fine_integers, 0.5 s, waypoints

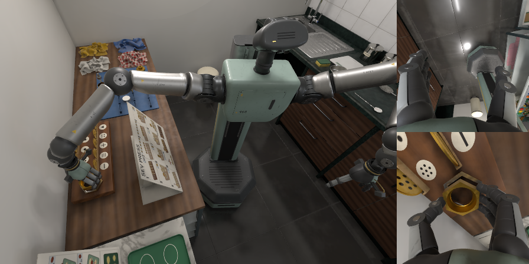R 365 -761 862, 0 1 -100, 24 97 1, 62, tips 0 -43 145, 23 34 147, 0 37 147, -23 36 146. L 435 372 935, 0 0 -100, 0 -100 0, 126, tips 0 76 145, 23 -74 147, 0 -74 147, -23 -74 147. Base. Camera 741 -310 1706, -61 5 -79, 4 100 4
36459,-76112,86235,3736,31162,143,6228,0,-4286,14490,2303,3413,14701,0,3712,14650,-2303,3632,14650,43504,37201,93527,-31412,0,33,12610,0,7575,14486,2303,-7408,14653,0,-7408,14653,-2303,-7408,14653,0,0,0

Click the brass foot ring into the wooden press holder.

36347,-75687,86033,3622,31355,75,4784,0,-1998,14091,2303,2316,14549,0,2389,14458,-2303,2203,14464,43483,37197,93537,-31417,1,31,12610,0,7575,14486,2303,-7410,14652,0,-7410,14652,-2303,-7410,14652,-10,-12,1
